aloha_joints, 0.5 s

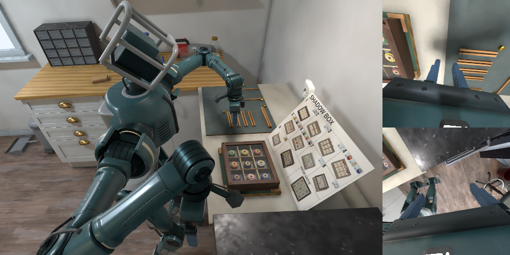R joints 168 79 -133 116 -62 115 -142, 300 -379 309, 0 1 -100, 0 -100 -1, 110. L joints 89 64 -88 124 86 -88 63, 388 246 107, 9 -1 -100, -4 100 -1, 30. Torso joints 438. Base. Camera 357 -636 834, -16 73 -67, 98 17 -5
[1.551, 1.116, -1.544, 2.172, 1.493, -1.531, 1.098, 0.27, 2.939, 1.381, -2.326, 2.028, -1.087, 2.006, -2.479, 1.00, 0.438, 0.000, 0.000, 0.000]

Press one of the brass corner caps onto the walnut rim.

[1.496, 1.585, -1.509, 2.262, 1.476, -1.412, 0.590, 0.27, 2.939, 1.380, -2.326, 2.029, -1.088, 2.006, -2.478, 1.00, 0.438, 0.000, 0.000, 0.000]
